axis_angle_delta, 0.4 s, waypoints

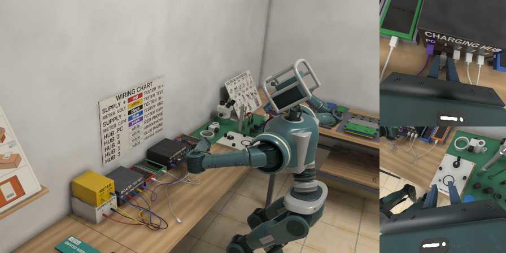R 292 -390 259, 54 39 -74, 59 -81 -1, 26. L 561 118 43, 66 0 -75, -1 -100 -1, 16. Base. Camera -373 1605 1087, 46 -78 -43, -85 -53 4

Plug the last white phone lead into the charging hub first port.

right position: 0.0 0.0 0.0
left position: 0.3 0.1 -0.1; rotation: -0.59 0.78 -0.20 0.1; gripper: 0.0
base: 0.0 0.0 0.0
